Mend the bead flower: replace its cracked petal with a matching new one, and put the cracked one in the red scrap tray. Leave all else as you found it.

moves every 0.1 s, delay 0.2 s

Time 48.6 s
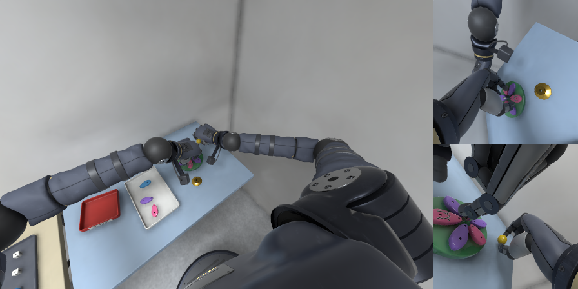C549 R478640375474586544422454543009t515530624i515564625m506545563r490543556l478542551e586596321 L472631340481594527419500442017t515475625i515431625m507457574r490459566l478461560e399576265

L496512503508519503500
L498509502505512501500
hold
L500501500501502500500
L500500500
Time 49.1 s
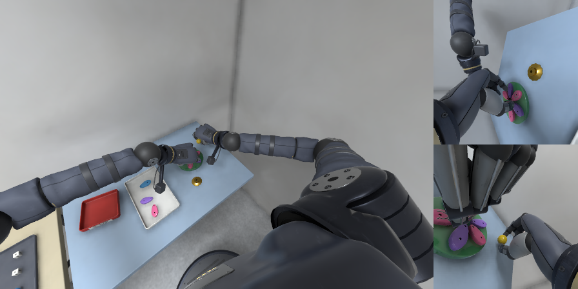C549 R478640375474586544422454543009t515530624i515564625m506545563r490543556l478542551e586596321 L470636343491587549402500482017t515475625i515431625m507457574r490460566l478461560e396574263

hold
hold
Rt502514496 L500502500
L500506500
L500510499e502502501
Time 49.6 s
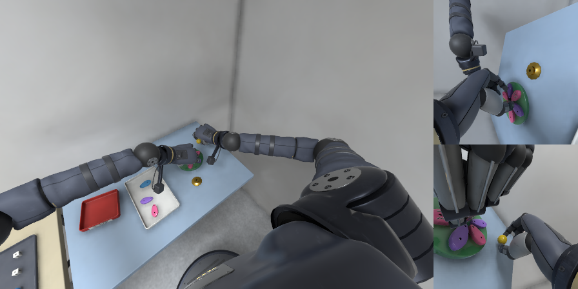C549 R478640375474586544422454543009t515530624i515564625m506545563r490543556l478542551e586596321 L470637343492586550401500484017t515475625i515431625m507457574r490460566l478461560e396575263

L500513499
L500511500
L500508500
hold
hold
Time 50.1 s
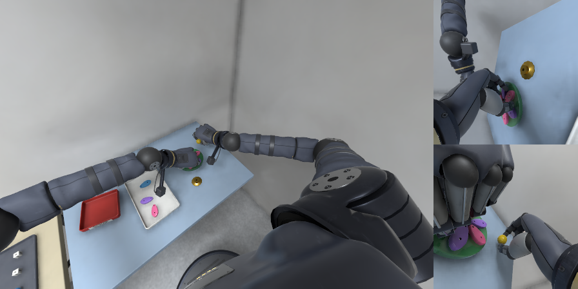C549 R478640375474586544422454543010t516530624i515564625m506545563r490543556l478542551e586596321 L470642343492586550401500484017t515475625i515431625m507457574r490460566l478461560e397577263

hold
Lt501495500i500503500
Lt501494500i500504500
Lt501494500i500504500
Lt501494500i500505500
Lt501499499i500505500
L500501500499501500500i500505500
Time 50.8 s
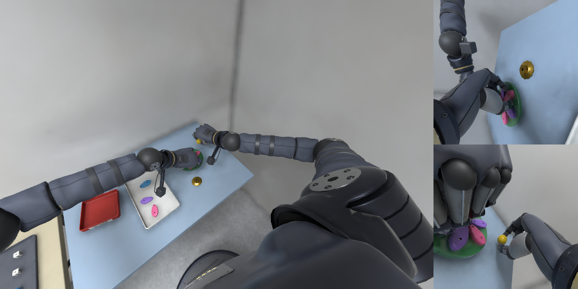C549 R478640375474586544422454543010t516530624i515564625m506545563r490543556l478542551e586596321 L470642343492586550401500484011t514471625i515434625m507457574r490460566l478461560e397577263

L500500500t501494499i500504499l500500499
L500498500t501488498i501507498m500500498r500500498l501500498
L500495500t501485496i502510496m500500497r500500497l501500497
L500491500t501490497i501507497m500500497r500500497
L500486500t501493499i501504499m500500497r500500497l500500497
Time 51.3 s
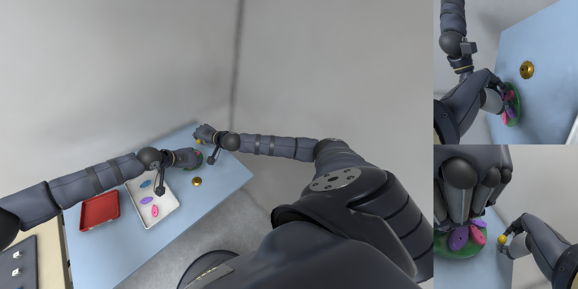C549 R478640375474586544422454543010t516530624i515564625m506545563r490543556l478542551e586596321 L470642343492587549401500484009t514470625i515436626m507457573r490460565l479461559e397577263

L500482500t500495499m500500497r500500497
L498476499i501506499m500500497l500500498
L495472496500499500500m500499498r500499498l500499498
L484479491500497500500
L473489484500496500500
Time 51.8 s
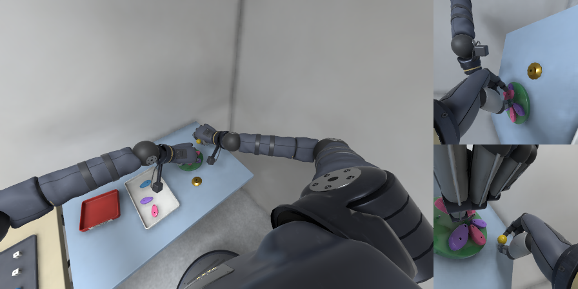C549 R478640375474586544422454543010t516530624i515564625m506545563r490543556l478542551e586596321 L470634343492587549401500485008t514469625i516435626m507457568r490460560l479461555e395572263

L461496476500495500500e471491470
L452499471500494500500
L448500469500493500500t501493498
L448501469500492500500t501492498i501508498m500500499
L448500469500492500500t501491498i501509498m500500498r500499499l500499499
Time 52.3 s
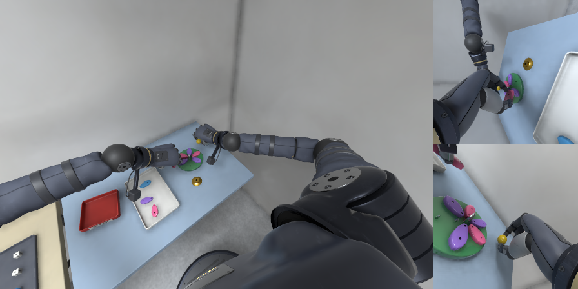C549 R478640375474586544422454543010t516530624i515564625m506545563r490543556l478542551e586596321 L451628331488587549403500475009t514469625i516435625m507456567r490459559l478460554e379567245

L447500469499493500500t501490497i501510497m500500497r500499498l500499498
L447500469499493500500t501489497i501511497e482489448
L447500469500493500500t501488496i501512496m500499498r499499498e487488450
L448502469500493501500t501492498i501508498l500500499
L449505469500493501500t500495499i501505499m499500500
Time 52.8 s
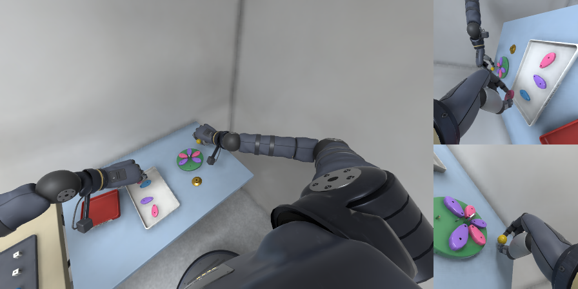C549 R478640375474586544422454543010t516530624i515564625m506545563r490543556l478542551e586596321 L422628314481587546408500462008t514469625i515436625m507456564r490458557l478459552e368563217

L452511471499493500500m500501502r500500501l501500501
L458517475499494500500r500501502l501501502
L470521483500496500500m500500502r500501502
R500500500 L482522490500497500500
L491521496
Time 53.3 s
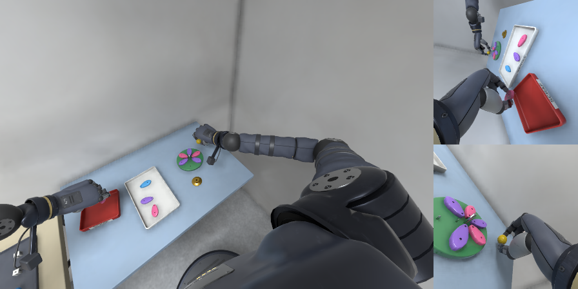C549 R478640375474586544422454543010t516530624i515564625m506545563r490543556l478542551e586596321 L398632300476587544412500452009t514469625i515435625m507456565r490458558l478459552e367563198

L498519499
L500515500
L500510500
L500504500
hold
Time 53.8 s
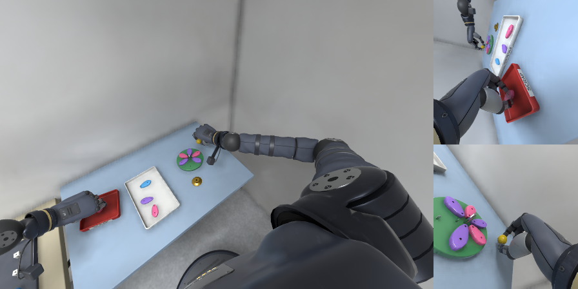C549 R478640375474586544422454543010t516530624i515564625m506545563r490543556l478542551e586596321 L393643297475587543414500450009t514469625i515435625m506456566r490458559l478460553e367567196

Rt500514496
hold
Lt500495499i500504499m500500501r500500501
Lt500498500i500501500r500500501
Lt500501500i500499500m500500499r500500499
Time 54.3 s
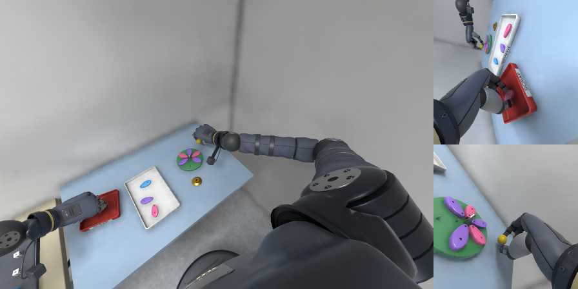C549 R478640375474586544422454543009t515530624i515564625m506545563r490543556l478542551e586596321 L393644297475587543414500449009t514469625i515435625m506456566r490458559l478460553e367568197

L500500500t500502500i500498500m500500499r500500499
L500499500t500504500i500497500
L500492500t500504500i500496500e499494500
L500483500t501504500i500498500m500501503r500500502l500500502
L501473500m500500506r500501504
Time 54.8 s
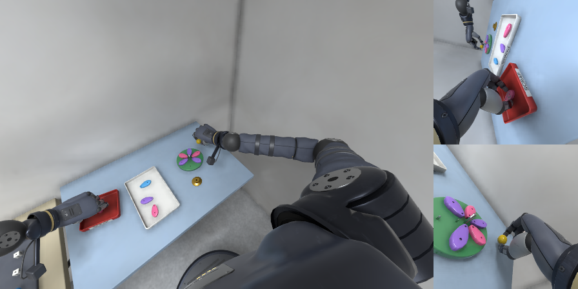C549 R478640375474586544422454543009t515530624i515564625m506545563r490543556l478542551e586596321 L393644297475587543414500449013t514472625i515433626m507456565r490458558l478460553e367568197

L505467499500501500500m500500506r500501504
L515473499500502500500m500500505r500501505l500500502
L528486498499503500500i500501500m500500502r500501503
L544495498499505500500m500500502r500500502l500500502
L556499497499506499500r500500501
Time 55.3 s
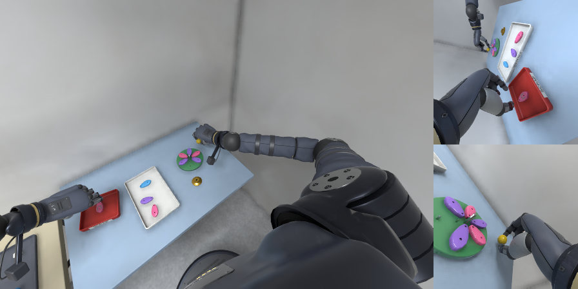C549 R478640375474586545422454543009t515530624i515564625m506545563r490543556l478542551e586596321 L396631297475586544413500451017t515475625i515431626m507456572r490460563l478460556e367562194

L562504496499507499500l500500502e500507526
L563509496499507499500
L560515496498507499500
L553518497499506499500l501501501
L539515498500504500500
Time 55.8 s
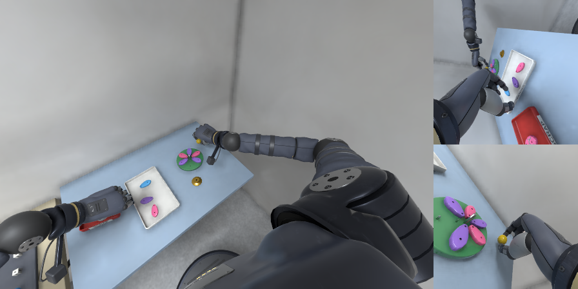C549 R478640375474586545422454543009t515530624i515564625m506545563r490543556l478542551e586596321 L425631295481587544408500461017t515475625i515431626m507456574r490460566l478460558e367565205

L524510498500502500500
L511505498
hold
hold
hold
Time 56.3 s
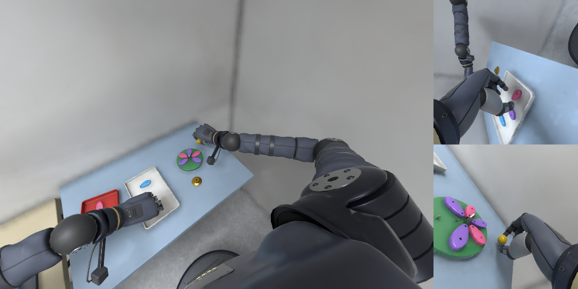C549 R478640375474586544422454543009t515530624i515564625m506545563r490543556l478542551e586596321 L443638294484588544406499467017t515475625i515431626m507456574r490460566l479461559e370576216

hold
L500502500500501500500
L500506500
L500511500
L500515499
L500513500
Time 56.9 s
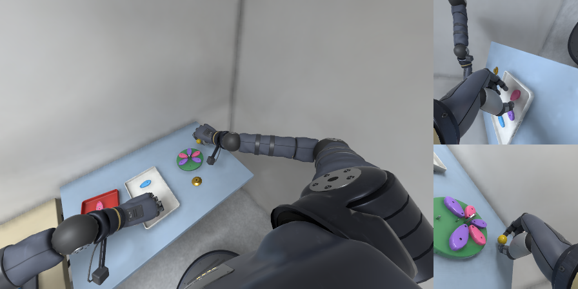C549 R478640375474586544422454543009t515530624i515564625m506545563r490543556l478542551e586596321 L443640294484588545405500467017t515475625i515431626m507456574r490460566l479461559e370576216

Rt502514496 L501508500
L500504500
hold
hold
Lt501493500i500506500
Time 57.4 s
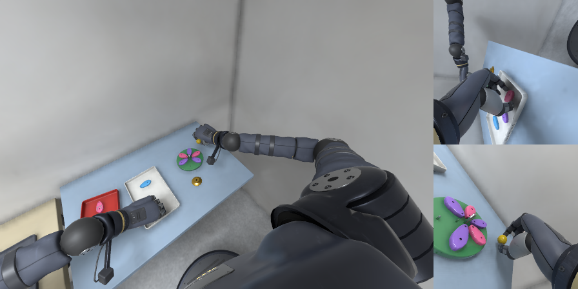C549 R478640375474586545422454543010t516530624i515564625m506545563r490543556l478542551e586596321 L444644294484588545405500468017t515476625i515432626m507456574r490460566l479461559e371579216

hold
Lt500493500i500507500
Lt501495499i501505499
Lt501491497i501509497m500500498r500499499l500500499
L499501500499500500500t502487496i502513496m500500497r500500497l501500497
L499499500m500500497
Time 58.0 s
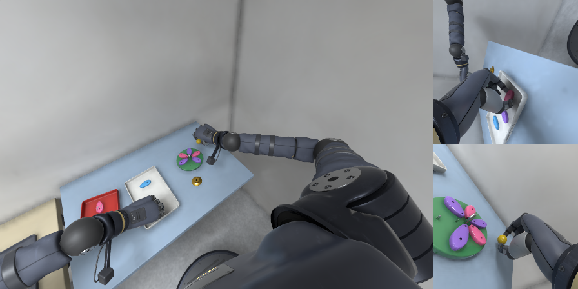C549 R478640375474586545422454543010t516530624i515564625m506545563r490543556l478542551e586596321 L444644294485588545405500468009t514470625i515436626m507456574r490460566l479461559e371579216

L500497500m500500497r500500497l501500497
L500495500t501492498i502509498m500500497r500500497
L500492500t501494499i501506499m500500497r500500497l500500498
L500488500m500500497r500499498l500499498
L501483500
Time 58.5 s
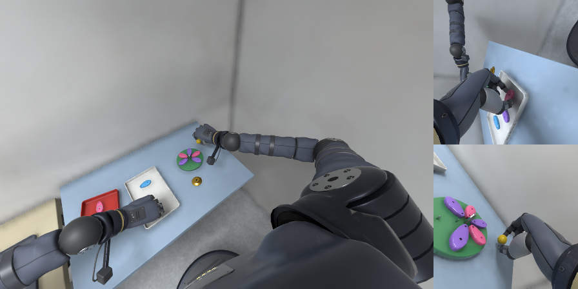C549 R478640375474586544422454543010t516530624i515564625m506545563r490543556l478542551e586596321 L444642294485588544405500468009t515470625i516436626m507456568r490460561l479461555e371578216

L502476503500501500500t500494498
L505472509
L512478522500502500500
L518489534500503500500
L524496545500504500500e516496551
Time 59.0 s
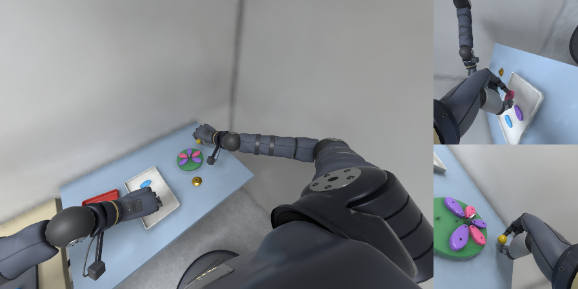C549 R478640375474586545422454543010t516530624i515564625m506545563r490543556l478542551e586596321 L446631299485588545405500469009t515470624i515436626m507456567r490459560l479460554e370573222

L528499551500505500500
L529500553500505500500t501493499i501507498
L529500553501505500500t501492498i501508497r499499499
L528500551501505500500t501491498i501509497m500500499l500499499
L526501547501505499500t501489497i501509497m500499498r500499498l500499498
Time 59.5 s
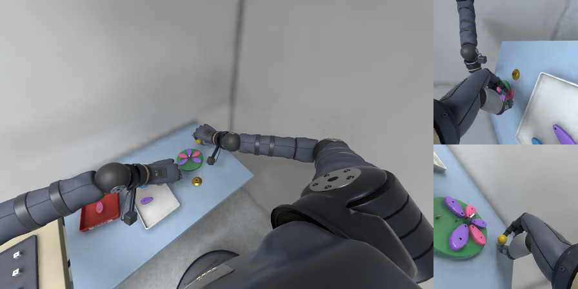C549 R478641375474586544422454543010t516530624i515564625m506545563r490543556l478542551e586596321 L459630323489589545403499477009t515470625i515437626m507456567r490459560l479460554e379571245

L520506537501504499500t501488497i501510497m500499498r500499498
L513512525t501487497i502512497m500499498r500499498
L506517512500501500500l500500499
L501518504t501489497i502510497m500500499r500499499
L499515500t501491497i501509497e502505500
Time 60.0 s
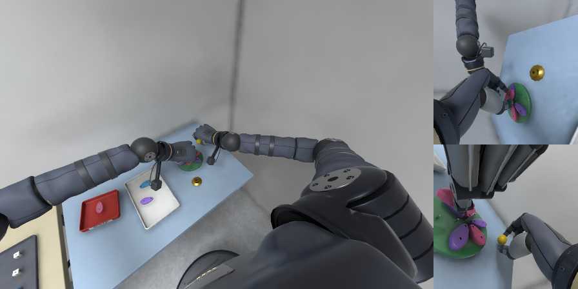C549 R478641375474586544422454543010t516530624i515564625m506545563r490543556l478542551e586596321 L470634342492589546401500483009t515470625i515437626m507455564r490458557l478459552e395573263

L500510499501500500500t501494498i501506498
L500504500m500501502r500501501l501500501
Li501506499r500501502l501501502
Lm499501502
hold
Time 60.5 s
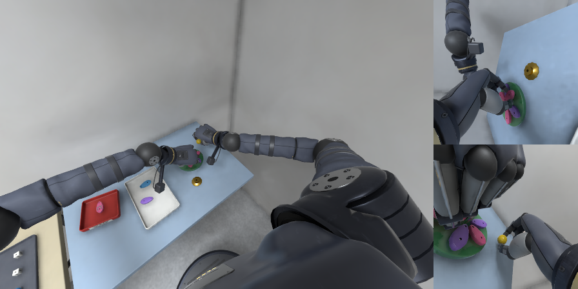C549 R478640375474586544422454543010t516530624i515564625m506545563r490543556l478542551e586596321 L470639343492588546401500484009t515470624i516437625m507456564r490458557l479459552e397576264

hold
L499501499501501500500
L499502499
L499503499501500500500
L500503500
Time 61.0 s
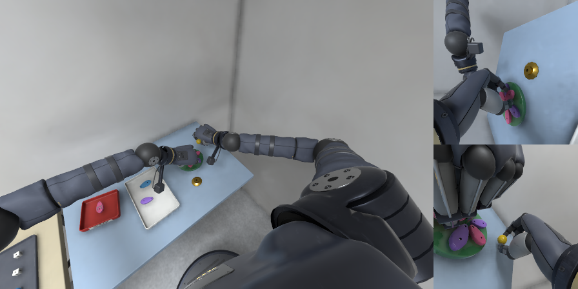C549 R478640375474586544422454543010t516530624i515564625m506545563r490543556l478542551e586596321 L470640343493588547401500484009t515470624i516436626m506456566r490458558l479460553e397576263

L500504500
L500505500
L500504500
L500503500
hold
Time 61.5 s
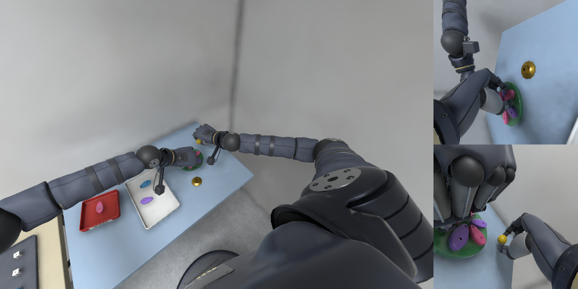C549 R478640375474586544422454543010t516530624i515564625m506545563r490543556l478542551e586596321 L470642343493588548401500484009t515470624i516436626m506456566r490458558l479460553e397578263

hold
hold
L500497500
L500494500
L500493500
L500494499
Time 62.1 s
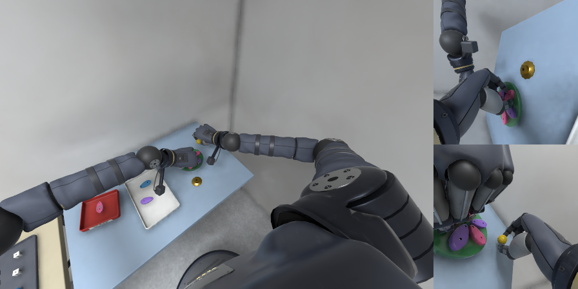C549 R478640375474586544422454543010t516530624i515564625m506545563r490543556l478542551e586596321 L470642343493588548401500484009t515470624i516436626m506456566r490458558l479460553e397578263

L500496499
L500498500
hold
Lt500495499m500500501r500500501l500500501
hold
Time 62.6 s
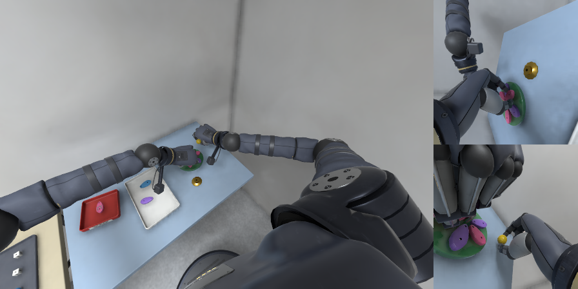C549 R478640375474586544422454543010t516530624i515564625m506545563r490543556l478542551e586596321 L470639343493588548401500484009t515470624i516436626m506456566r490458558l479460553e397577263

hold
L500501500500501500500
L500503500500502500500
L500505500500502500500
L500506500
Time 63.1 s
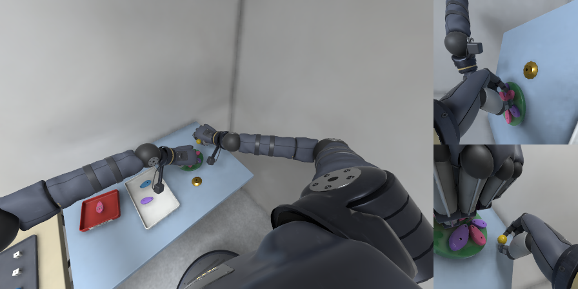C549 R478640375474586544422454543010t516530624i515564625m506545563r490543556l478542551e586596321 L470640343493588548401500485009t515470624i516436626m506457566r490458559l479460554e397577263

L500505499
L500504499
L499503500
hold
Lt501493499i501507498
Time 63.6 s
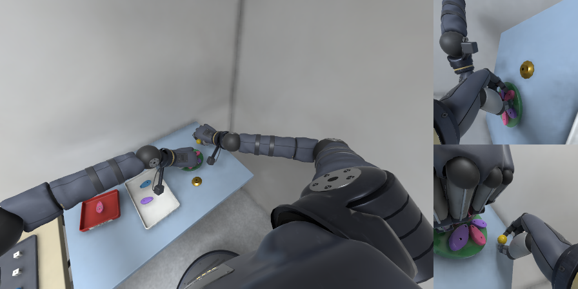C549 R478640375474586544422454543010t516530624i515564625m506545563r490543556l478542551e586596321 L470642343494588548401500487009t515470624i516437626m506457566r490458559l479460554e397579263

Lt501494499
Lt501493499
Lt501492498i501509498m500499499r500500499l500500499
Lt501493498i501507498
Lt500498499i500502499m501500500
Lt500501500i500499500m500501501r500500501l500500501
L500500500t500502500i500498500r500500501
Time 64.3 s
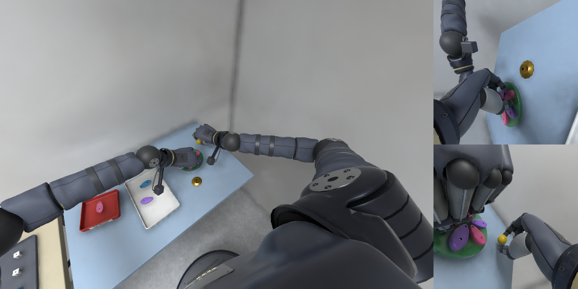C549 R478640375474586544422454543010t516530624i515564625m506545563r490543556l478542551e586596321 L470642343494588548401500487009t515470624i516436625m506456565r490458559l478460553e397579263

L500499500t500504500i500497500
L500493500t500505500i500496500
L501486500500499500500t500505500i500494500m500500502r500500502l500500502
L501477499499496500500m500499504
L502473498497492500500i500498500m500500506l500500503
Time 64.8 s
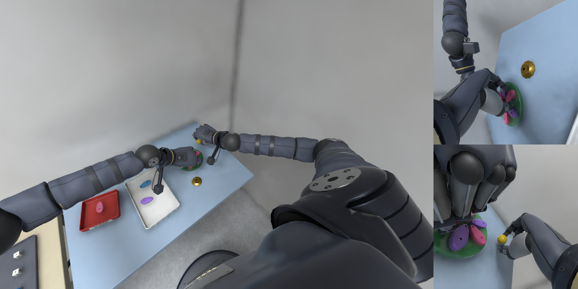C549 R478640375474586544422454543010t516530624i515564625m506545563r490543556l478542551e586596321 L470640343493588548401500486017t515476625i515431626m506457567r490458560l478460555e397577263

L503479498494484498500m500500505r500500502
Rt500514496 L504489496491476497500
L505496495488469495500m500500502r500500502l501500501e507500506
L506498494488465493500r500500502
L505499494489463491500
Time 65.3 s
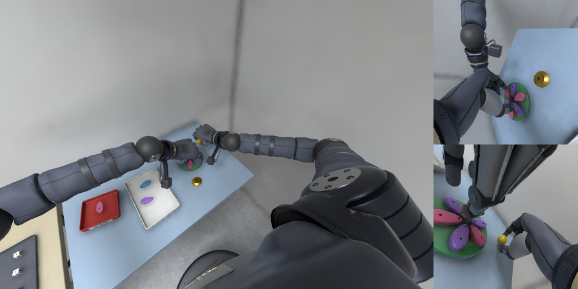C549 R478640375474586544422454543009t515530624i515564625m506545563r490543556l478542551e586596321 L471631341484592535409500459020t514477624i516429626m506457573r490458563l478460558e397573264

L504499493489462489500r500501501l500501501
L503499493491462487500
L502500493493462487500r500501501
L502500492495462486500e506518497
L502500491497462485500e507519496
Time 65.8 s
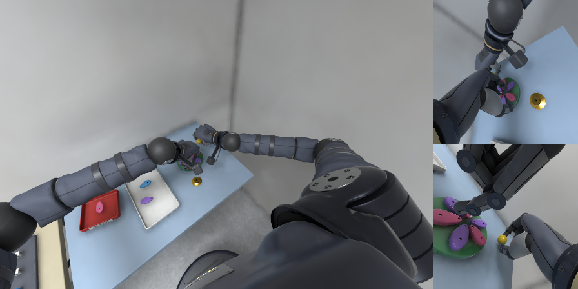C549 R478640375474586544422454543009t515530624i515564625m506545563r490543556l478542551e586596321 L473631337490599505457501410020t514477624i516429626m506457574r490459565l478461559e401579266

L502500490499463485500e507522494
L502500489501463485500e509525492
L502501489503463486500e512527492
L503502488505462486500e516528492
L504506488507462487500e519530491
